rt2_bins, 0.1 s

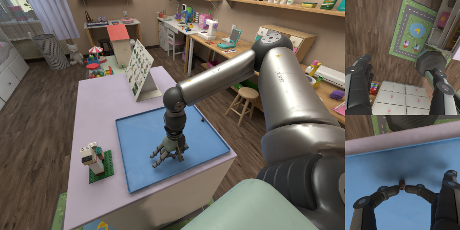R 407 -224 24, 1 1 -100, 22 98 1, 9, tips 0 -15 129, 23 93 137, 0 12 130, -23 94 136. L 421 557 251, 0 0 -100, 0 -100 0, 126, tips 0 76 145, 23 -74 147, 0 -74 147, -23 -74 147. Base. Head -32 43. Camera 124 -42 593, 62 -38 -69, -52 -85 0

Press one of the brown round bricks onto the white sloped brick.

0 129 128 136 128 128 128 255 128 130 128 128 127 129 128 128 127 128 128 128 128 128 128 128 128 128 0 128 128 128 128 128 128 128 128 128 128 128 128 128 128 128 128 128
